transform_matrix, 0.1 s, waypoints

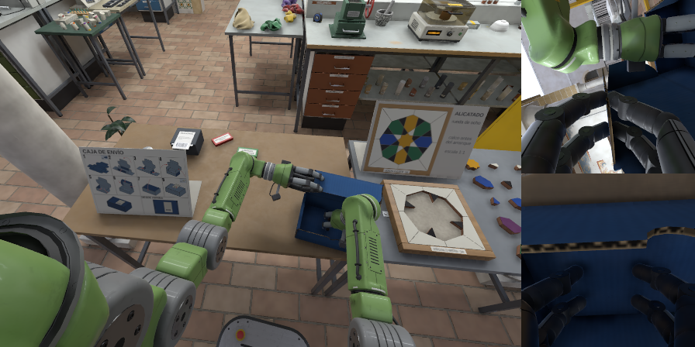R 523 -179 23, 26 0 -97, 8 100 2, 49, tips 18 -32 146, 18 33 146, -18 33 147, -18 -32 147. L 555 -71 216, -4 -100 -6, 35 5 -94, 0, tips 18 5 146, 18 -7 146, -18 -3 145, -18 9 146. Base. Camera 105 17 804, 60 14 -79, 22 -97 0
right matrix: -0.962 0.076 0.262 0.523 0.078 0.997 -0.003 -0.179 -0.262 0.017 -0.965 0.023; gripper: 0.049; thumb: 0.018 -0.032 0.146; index: 0.018 0.033 0.146; middle: -0.018 0.033 0.147; ring: -0.018 -0.032 0.147
left matrix: -0.935 0.351 -0.043 0.555 0.062 0.046 -0.997 -0.071 -0.348 -0.935 -0.065 0.216; gripper: 0.000; thumb: 0.018 0.005 0.146; index: 0.018 -0.007 0.146; middle: -0.018 -0.003 0.145; ring: -0.018 0.009 0.146
base: 0.000 0.000 0.000

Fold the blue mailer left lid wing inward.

right matrix: -0.962 0.079 0.260 0.520 0.088 0.996 0.024 -0.179 -0.257 0.046 -0.965 0.011; gripper: 0.054; thumb: 0.019 -0.038 0.148; index: 0.018 0.032 0.146; ring: -0.018 -0.033 0.147
left matrix: -0.884 0.464 -0.051 0.558 0.079 0.040 -0.996 -0.070 -0.461 -0.885 -0.072 0.215; thumb: 0.018 -0.024 0.125; index: 0.018 0.034 0.113; middle: -0.018 0.034 0.116; ring: -0.018 -0.034 0.114
